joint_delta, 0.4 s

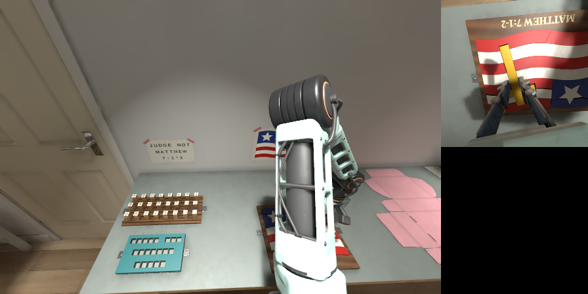R joints -3 42 -50 121 49 41 88, 350 -252 840, -2 0 -100, -22 97 0, 24. Torso joints 340. Base. Camera 7 135 1491, 80 0 -60, 0 -100 0

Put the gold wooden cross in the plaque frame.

R496496494500494504504511
